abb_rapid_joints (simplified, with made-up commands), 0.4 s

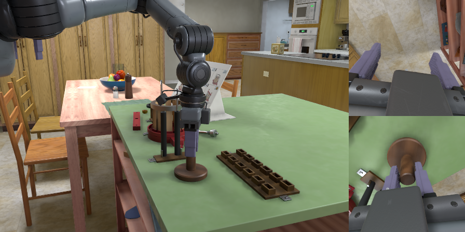R joints 105 25 108 120 63 0 -142, 144 -590 75, -1 1 -100, -100 1 1, 31. L joints 156 7 -138 120 -29 42 -162, 387 63 298, 0 0 -100, 0 -100 0, 94. Torso joints 563. Base. Camera -613 -698 380, 94 19 -27, 20 -98 0
T_ROB_R: MoveAbsJ [104.5,24.9,107.7,120.3,62.9,0.5,-142.5], v10, fine, tool0;
T_ROB_R: g_MoveTo 31.2;
T_ROB_L: MoveAbsJ [156.2,7.1,-137.7,120.1,-28.7,42.4,-162.0], v10, fine, tool0;
T_ROB_L: g_MoveTo 94.0;
Set_torso [563.4];
Set_base [0.0,0.0,0.0];

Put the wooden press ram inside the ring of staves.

T_ROB_R: MoveAbsJ [104.9,24.7,107.1,120.5,63.2,0.9,-142.6], v10, fine, tool0;
T_ROB_R: g_MoveTo 0.0;
Set_base [0.1,0.1,0.0];
